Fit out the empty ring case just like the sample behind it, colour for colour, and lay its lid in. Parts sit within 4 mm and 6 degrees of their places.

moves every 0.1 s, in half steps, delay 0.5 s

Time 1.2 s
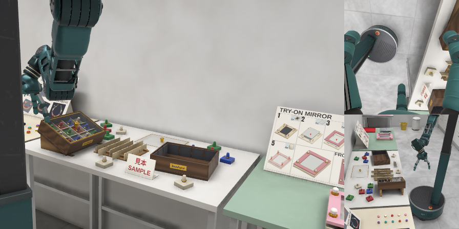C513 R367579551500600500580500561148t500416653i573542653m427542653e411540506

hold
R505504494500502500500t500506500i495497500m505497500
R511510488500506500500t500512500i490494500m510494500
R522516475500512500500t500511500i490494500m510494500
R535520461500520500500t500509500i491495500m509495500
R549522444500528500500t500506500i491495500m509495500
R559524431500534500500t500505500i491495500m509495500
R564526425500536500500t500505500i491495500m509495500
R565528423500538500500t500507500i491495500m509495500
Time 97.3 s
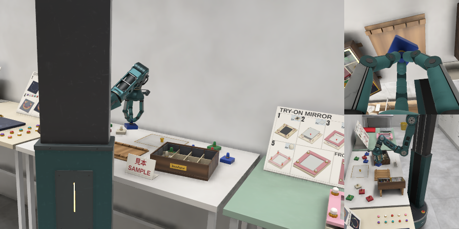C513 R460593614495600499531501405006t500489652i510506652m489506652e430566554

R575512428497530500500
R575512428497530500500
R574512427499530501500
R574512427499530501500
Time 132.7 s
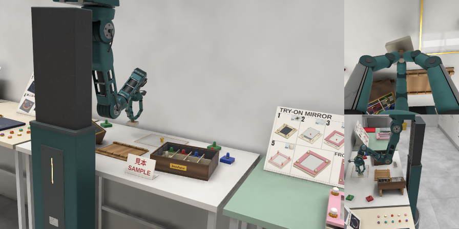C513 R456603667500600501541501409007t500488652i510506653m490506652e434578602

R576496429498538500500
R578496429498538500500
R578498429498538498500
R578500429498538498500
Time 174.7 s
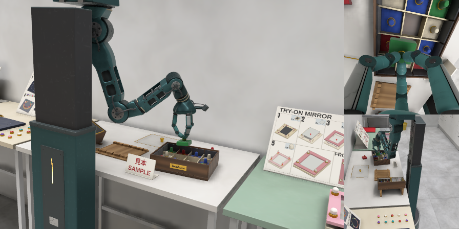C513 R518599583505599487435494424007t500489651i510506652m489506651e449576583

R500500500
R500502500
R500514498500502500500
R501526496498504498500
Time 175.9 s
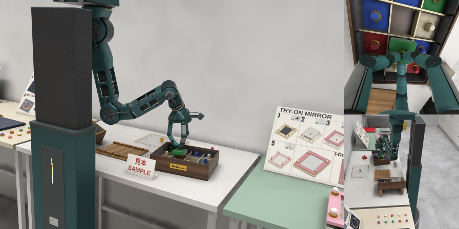C513 R514608578506599485435493424007t500489651i510506652m489506651e441578583

R503518492513500506500
R506522487517500507500
R506524489515500506500
R503524492511500506500
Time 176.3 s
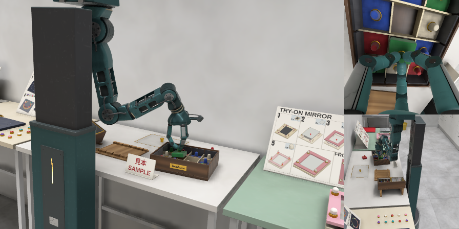C513 R514610578506599485435493424007t500489651i510506652m489506651e440578583

R501520496
R498514498
R498508502
Rt500514493i482489488m518489488
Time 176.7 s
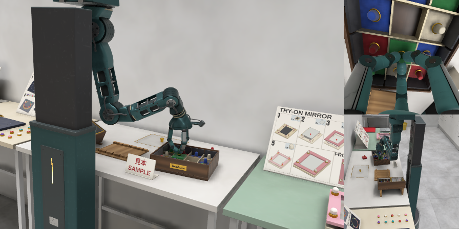C513 R515614577502600496436498424007t500489651i510506652m489506651e441578581

R500500500
hold
Rt500510494i486491491m514491491
Rt500504498i495497497m505497497
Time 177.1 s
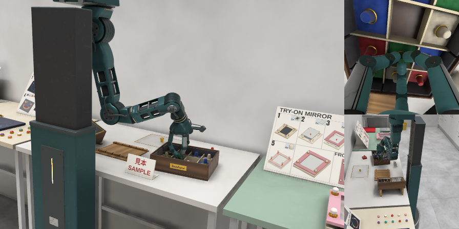C513 R515618577500600499436499423007t500489651i510506652m489506651e442578580

R500498500t500499500i501500500m499500500
Rt500499500i501501500
R500496500t500498500i501501500m499501500
R500486500t500498500i502501500m498501500
R500476500t500495500i505503500m496502500
R502466502t500495500i505503500m496503500
R505460507
R518464517
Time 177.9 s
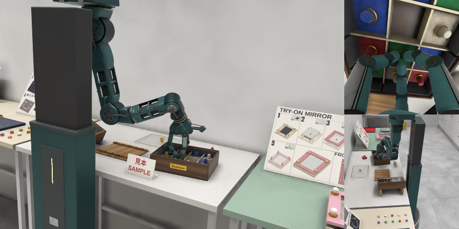C513 R515618577500600499436499423011t500487652i511507652m488507652e442578580

R530474527
R545484539t500499501
R557492551502498500500m500500501
R568498561
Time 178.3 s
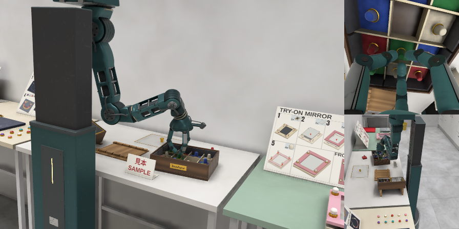C513 R515615577500600499436499423017t500483652i514508652m485509652e443578580

R571502563500498500500
R573508566
R573512566500498498500
R573518566
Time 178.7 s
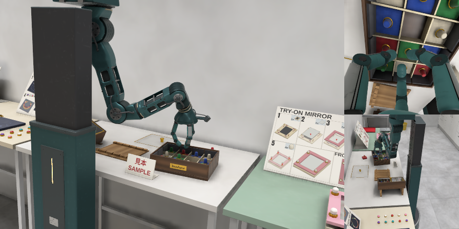C513 R521608582500600499436499423023t500480652i517510652m483510652e450576580

R569524563502498498500
R560526556502496498500
R548528544
R534526529
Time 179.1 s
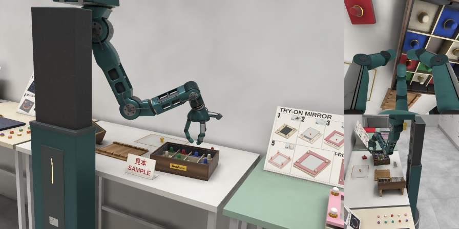C513 R536608595499600499437499422023t500480653i517510652m483510653e463571584

R520522517
R509512507
hold
hold
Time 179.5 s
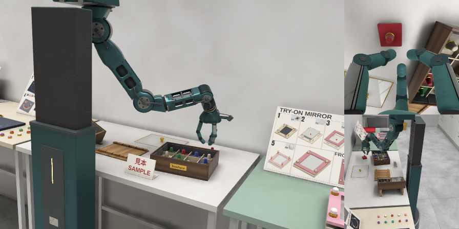C513 R549612607499600500438499422023t500480653i517510652m483510653e475564589

hold
R498512498t500503500i498499501m503498500
R498524498t500506500i496498501m505497500
R498522498i496498500
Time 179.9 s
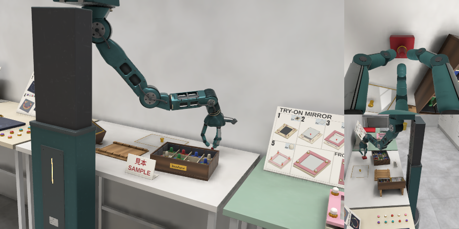C513 R555617613499600500439499421023t500480653i517510652m483510653e479560592

R500510500t500506500i494497500m505497500
Rt500506500i494497500m505497500
Rt500506500i495497500m505497500
R500494500t500502499i497498498m503498498
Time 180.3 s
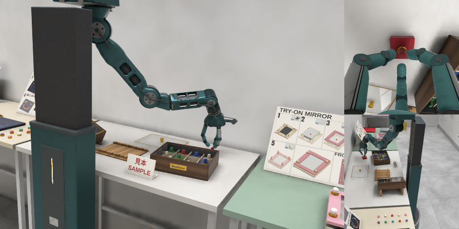C513 R555618613500600500439500421022t500480653i517510652m483510653e479560591

R498486498t500508495i489494493m510494493
R495464493498502500500t500514492i482490488m517490488
R490442484498504500500t500515491i481489487m518490488
R480426469498506502500t500512493i484491490m514492491
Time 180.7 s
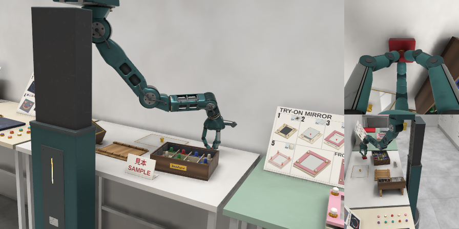C513 R555621613500600500439500421010t500487653i512507654m488507653e479560591

R469424453497506506500t500513493i483490489m516491490
R461434437497510508500t500514492i481489487m518490488
R455450426497512510500t500516491i479488486m520489487
R449470420495512509500
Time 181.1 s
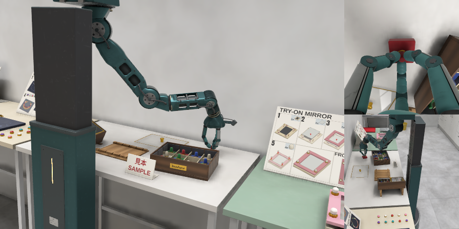C513 R555617612500600500438500421007t500488653i511507653m490506652e478561591

R448484417495512509500
R448498417494512511500
R449506420494512511500
R456512431497512508500
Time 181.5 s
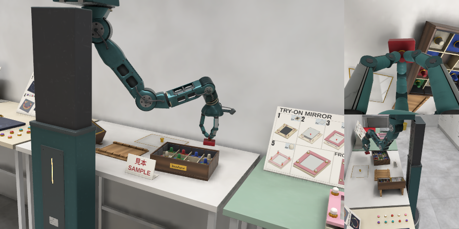C513 R549602603498600498434497425007t500489652i511506653m490506652e476563588

R466516444497510506500t500513493i482489488m517491489
R477516462497506506500t500512494i484490490m515492491
R485512478t500511495i485491491m514492492
R494508489
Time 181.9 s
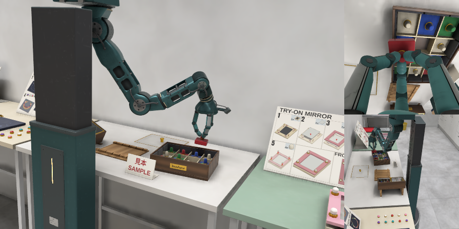C513 R538598586492600495428491431007t500489652i511506653m490506652e471567581

Rt500511494
R500500500
hold
R500502502
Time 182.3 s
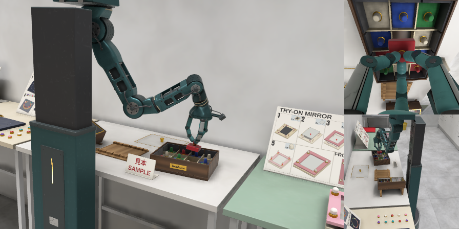C513 R530601573487599494424486436007t500489652i511506653m490506652e466569577

R500512502498502498500
R500522502497506493500
R500528502
R500528502
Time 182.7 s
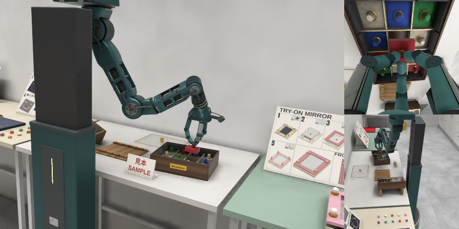C513 R529602572486599494424485437007t500489652i511506653m490506652e465569577

R500522500
R500516500
R504510501
R508508503500500498500
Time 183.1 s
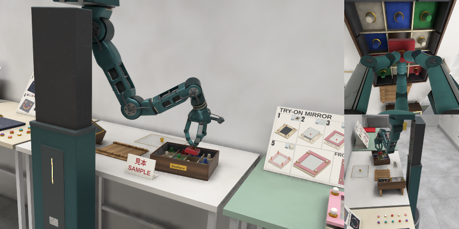C513 R529604572488599493423486438007t500489652i511506653m490506652e463570577

R506508503501500496500
R498512500503500494500
R492516497506500487500t500512494i484490490m515492491
R489522494507500481500t500514493i482489488m517491489
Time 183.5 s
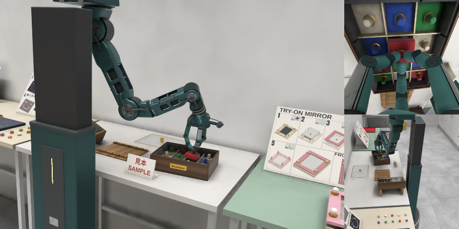C513 R530609572489599493422487439007t500489652i511506653m490506652e461571578

R488526496507500483500t500512494i484490490m515492491
R492524497506500489500t500511494i485491490
R496520499i485491490m514492492
R500516498i485490490
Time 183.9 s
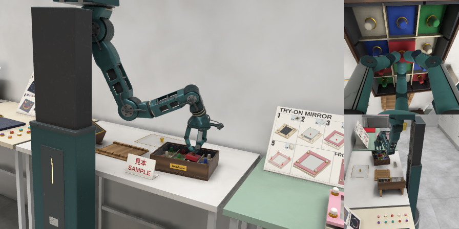C513 R530611573491599494422489439007t500489652i511506653m490506652e460572578

hold
R500502500
hold
hold
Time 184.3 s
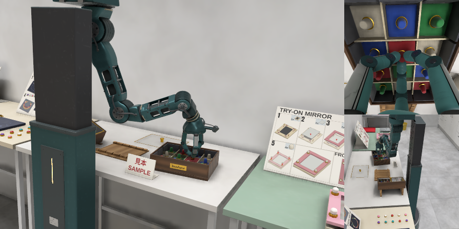C513 R528616572502600498421501438007t500489652i511506653m490506652e452575578

Rt500506497i492495496m507496496
R500498500t500500501i499500500m501500500
Rt500499500i501500500m499500500
R500494500t500499500i501501500m499501500
R500486500t500498499i501501499m498501499
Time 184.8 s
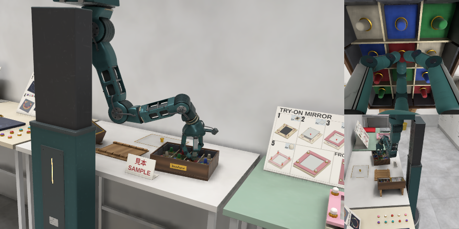C513 R529618572502600499421501438007t500489652i511506652m490506652e451575578

R500478500t500497499i502501499m498501499
R497466504t500492500i507504500m493504500
R497458508t500488500i510505500m490506500
R493464521500496500500
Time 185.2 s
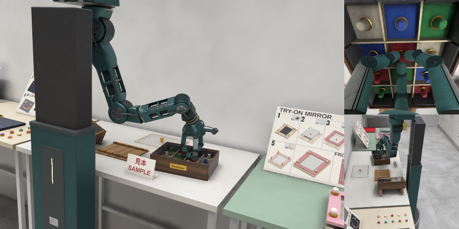C513 R528618572502600499421501438011t500487653i513507653m489507653e451575578

R484476536500494500500
R475486559500492502500
R469492574500492502500
R465498586502490502500
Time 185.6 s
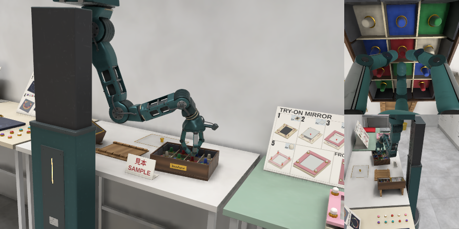C513 R528612572503600499421501438020t500481652i517510653m485509652e452575578

R462502593502488500500
R462504593500488500500
R462506593502488502500
R462508593502488502500
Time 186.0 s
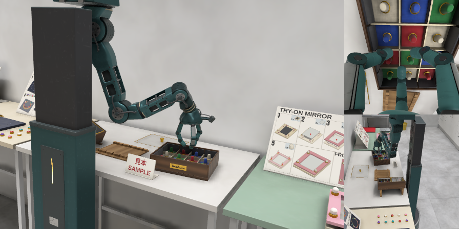C513 R524607582502600499424501435036t500474652i523513653m478513652e451576580

R462512593502488500500
R459514595502488500500
R461514595502490500500
R462518593502490502500
